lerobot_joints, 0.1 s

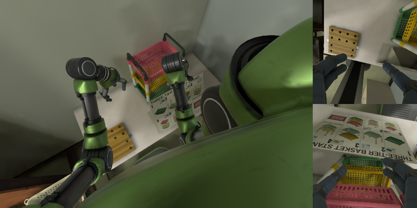R joints 13 -5 133 -36 -101 -132, 403 -361 369, 6 -2 -100, -25 97 -3, 69, tips 0 -44 145, 12 43 147, -12 43 146. L joints -27 19 113 33 -107 143, 473 -39 423, -5 4 -100, 14 -99 -5, 69, tips 0 44 145, 12 -42 146, -12 -43 147. Torso joints 766. Base. Camera 85 -33 1029, 35 -22 -91, -52 -85 0
{"right_j1.pos": 13.0, "right_j2.pos": -5.2, "right_j3.pos": 132.8, "right_j4.pos": -35.7, "right_j5.pos": -100.7, "right_j6.pos": -131.7, "right_grip.pos": 55, "right_thumb_x.pos": 0.0, "right_thumb_y.pos": -43.6, "right_thumb_z.pos": 145.3, "right_index_x.pos": 11.5, "right_index_y.pos": 42.5, "right_index_z.pos": 146.8, "right_middle_x.pos": -11.5, "right_middle_y.pos": 42.7, "right_middle_z.pos": 146.4, "left_j1.pos": -26.8, "left_j2.pos": 19.5, "left_j3.pos": 113.0, "left_j4.pos": 32.6, "left_j5.pos": -107.3, "left_j6.pos": 142.9, "left_grip.pos": 55, "left_thumb_x.pos": 0.0, "left_thumb_y.pos": 43.8, "left_thumb_z.pos": 145.5, "left_index_x.pos": 11.5, "left_index_y.pos": -42.4, "left_index_z.pos": 146.3, "left_middle_x.pos": -11.5, "left_middle_y.pos": -42.5, "left_middle_z.pos": 146.7, "t1.pos": 766.4, "forward.pos": 0.0, "left.pos": 0.0, "turn_left.pos": 0.0}

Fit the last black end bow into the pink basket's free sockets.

{"right_j1.pos": 9.7, "right_j2.pos": -14.1, "right_j3.pos": 134.1, "right_j4.pos": -38.1, "right_j5.pos": -96.6, "right_j6.pos": -126.3, "right_grip.pos": 55, "right_thumb_x.pos": 0.0, "right_thumb_y.pos": -43.8, "right_thumb_z.pos": 145.3, "right_index_x.pos": 11.5, "right_index_y.pos": 42.9, "right_index_z.pos": 146.8, "right_middle_x.pos": -11.5, "right_middle_y.pos": 43.1, "right_middle_z.pos": 146.4, "left_j1.pos": -26.9, "left_j2.pos": 19.5, "left_j3.pos": 112.9, "left_j4.pos": 32.5, "left_j5.pos": -107.3, "left_j6.pos": 142.9, "left_grip.pos": 55, "left_thumb_x.pos": 0.0, "left_thumb_y.pos": 43.8, "left_thumb_z.pos": 145.3, "left_index_x.pos": 11.5, "left_index_y.pos": -42.8, "left_index_z.pos": 146.3, "left_middle_x.pos": -11.5, "left_middle_y.pos": -42.9, "left_middle_z.pos": 146.7, "t1.pos": 766.4, "forward.pos": -0.1, "left.pos": -0.1, "turn_left.pos": 0.0}
